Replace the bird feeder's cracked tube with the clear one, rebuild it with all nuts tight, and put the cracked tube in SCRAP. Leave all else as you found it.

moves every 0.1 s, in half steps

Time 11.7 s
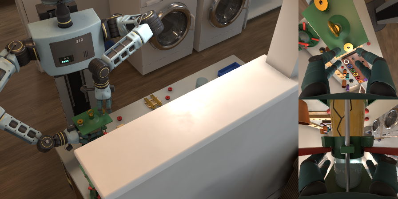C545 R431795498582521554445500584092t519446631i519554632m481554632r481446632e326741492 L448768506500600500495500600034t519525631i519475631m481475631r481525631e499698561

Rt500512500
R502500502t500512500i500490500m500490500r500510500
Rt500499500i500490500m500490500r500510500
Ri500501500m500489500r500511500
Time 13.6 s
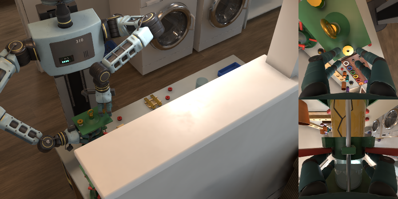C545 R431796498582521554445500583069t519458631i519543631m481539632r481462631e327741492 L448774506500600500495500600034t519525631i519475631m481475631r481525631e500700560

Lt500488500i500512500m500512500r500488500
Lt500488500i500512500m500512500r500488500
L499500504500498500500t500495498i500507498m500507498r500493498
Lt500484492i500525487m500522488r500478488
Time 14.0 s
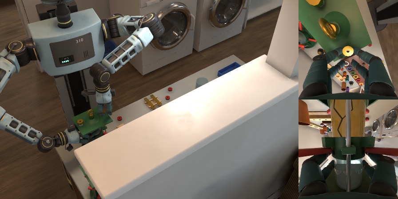C545 R431796498582521554445500583069t519458631i519543631m481539632r481462631e327741492 L448774506500600500494500600020t519517632i519481632m481486631r481514631e500700560

L500500502t500473483i500541471m500536474r500464474
Lt500468480i500546464m500537469r500463469
Lt500469481m500531475r500469475
Lt500468481i500546464m500532474r500468474
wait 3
L499496504498492500500
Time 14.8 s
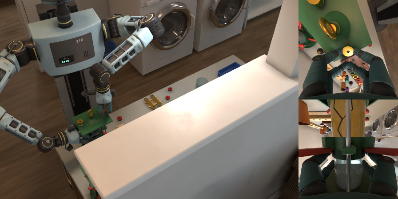C545 R431796498582521554445500583069t519458631i519543631m481539632r481462631e327741492 L448775506500600500494500600017t519516630i519483630m481495626r481505626e500700559

L499496506500484500500
L499496506500478500500
L499498506500476500500
L498498508500476502500
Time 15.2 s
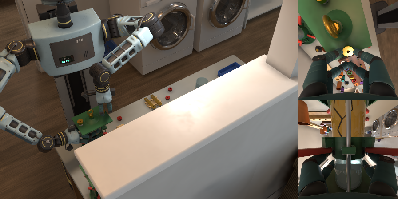C545 R431796498582521554445500583069t519458631i519543631m481539632r481462631e327741492 L448775507500600500483500599017t518516630i519483630m481495626r481505626e500699560

L498498508500476502500
L499496506500476500500e496490501
L499496506500474500500
L498496508500472500500
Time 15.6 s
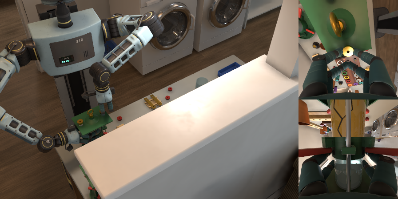C545 R431796498581521554445500583069t519458631i519543631m481539632r481462631e327741492 L448775507500600500470500595017t518516630i519483630m481495626r481505626e499698560

L498498508500470500500
L498498508500466500500
L498496508500460500500
L496496509500454500500
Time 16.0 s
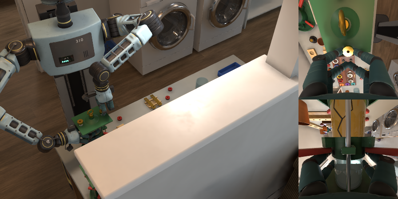C545 R431796498581521554445500583069t519458631i519543631m481539632r481462631e327741492 L447775508500600500453500588017t518516630i519483630m481495626r481505626e499697561

L496496509500448500500
L494498509500442500500e489484504
L494498509500440502500e487482504
L495498507498454502500e491488502
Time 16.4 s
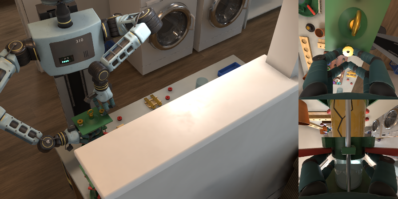C545 R431796498581521554445500583069t519458631i519543631m481539632r481462631e327741492 L446775509500600500427500569017t518516630i519483630m481495626r481505626e497694561

Le496494501
hold
L502496502500498500500
hold
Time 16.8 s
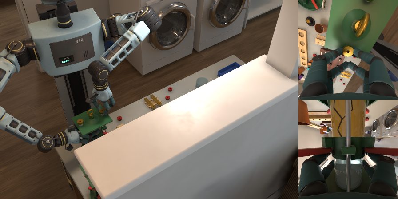C545 R431796498581521554445500583069t519458631i519543631m481539632r481462631e327741492 L446775510500600500420500560017t518516630i519483630m481495626r481505626e497693562

hold
L495496505500458500500t500472486i499542471m500527481r500473481
L488496508500416500500t500478490i499535479m500520487r500480487
L482496509500384500500t500483494i499528486m500514493r500486493e469470500
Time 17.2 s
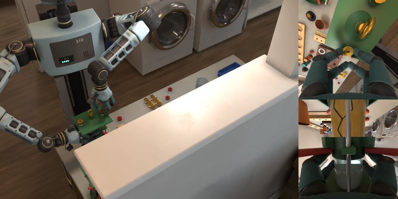C545 R431796498582521554445500583069t519458631i519543631m481539632r481462631e327741492 L445774510500600500410500544017t518516630i519483630m481495626r481505626e496692561

L480496506500382500500t500488496i499520492m500509496r500491496e465468499
L485496503500414500500t500496499i500507498m500503499r500497499
L493496503498462500500t500501500i500499500m500500499r500500499
L506498503498534500500t500503499i500498499m500498499r500502499
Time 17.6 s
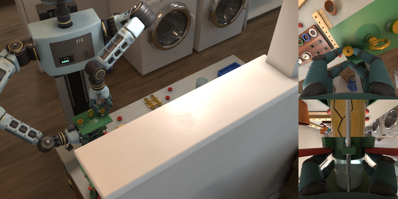C545 R431796498582521554445500583069t519458631i519543631m481539632r481462631e327741492 L443774510500600500400500492020t518518631i519481631m481494627r481506627e491688561

L516498503500592502500t500505499i500496499m500496499r500504499
L521498498500630500500t500506500i500495499m500489502r500511502e537536499
L522500494500644500500i500495500m500487504r500513504e533538496
L518500489500646500500t500502501i500498501m500488504r500512504e528538493
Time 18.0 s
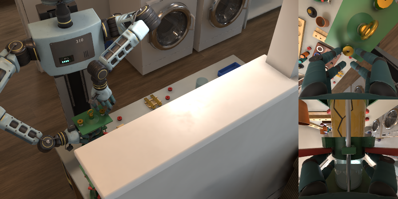C545 R431796498582521554445500583069t519458631i519543631m481539632r481462631e327741492 L446774510500600500415500552031t518524630i519476630m481485628r481515628e496693562

L515500485500648500500m500492503r500508503e522540490
L512500482500648500500m500495501e517538487
L508500481500648500500m500497501r500503501e511536486
L502498480500646500500e505534483
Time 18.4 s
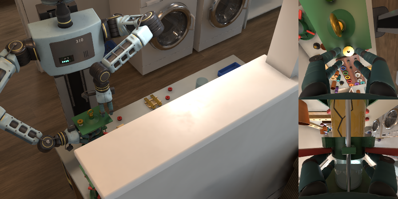C545 R431796498582521554445500583069t519458631i519543631m481539632r481462631e327741492 L448774507500600500485500599032t518524631i519475631m481477631r481523631e500699560

Ri501449483m501453482r501545484 L498498481498640500500t500496500i500506500m500504500r500495500e501532482
Ri501449483m501453482r501545484 L496498487498598500500m500505500r500495500
Ri501449483m501453482r501545484 L497500495498552500500t500496500i500506500m500505500r500495500
Ri501449483m501453482r501545484 L498500502500516500500i500501500m500501500r500499500
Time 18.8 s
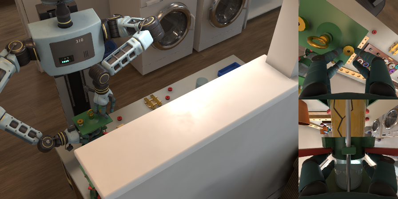C545 R431796498582521554445500583069t519458631i519543631m481539632r481462631e327741492 L448774504500600500546500589024t518520631i519481631m481481631r481519631e500703558

Ri501449483m501453482r501545484 L499500504500494500500t500495499i500508498m500507498r500492498
Ri501449483m501453482r501545484 L502498511500450500500t500490496i500517493m500516494r500484494
Ri501449483m501453482r501545484 L505498517500404500500t500484494i500525489m500523490r500476489
Ri501449483m501453482r501545484 L503498525500370500500r500482491e497472514
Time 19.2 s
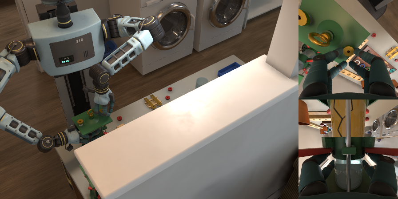C545 R431796498582521554445500583069t519458631i519543631m481539632r481462631e327741492 L448774505500600500526500597019t518518630i519483631m481493627r481506627e500702558

R499498504500500500500i501449483m501453482r501545484 L499498526500358500500t501484494i500524489r500488494e493466515
Ri501449483m501453482r501545484 L493498525500354500500t501486495i500522490m500509496r500491496e487464514
Ri501449482m501453482r501545483 L489498524500354500500t500487496i500521492m500508497r500492497e482466509
Ri501449482m501453482r501545483 L484498521500352500500t500488496i500520492m500507497r500493497e478464506
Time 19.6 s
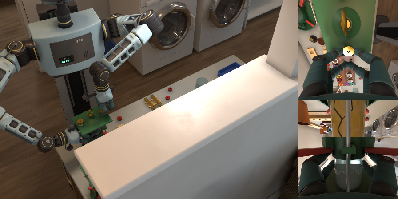C545 R431796498582521554445500583069t519458631i519543631m481538631r481462631e327741492 L447774508500600500445500583019t519518630i519483631m481494627r481505627e498696561

Ri501449482m501453482r501545483 L480498519500352500500t500489497i500518493m500506498r500495498e471462503
Ri502449482m501453482r502545483 L477498514500352502500t500491497i500516494m500503499r500497499e465462501
Ri502449482m502453482r502545483 L478498508500360502500t500494498i500511496m500501499r500499499
Ri502449482m502453482r502545483 L483498505500402500500t500498500i500504499m500501500r500499500
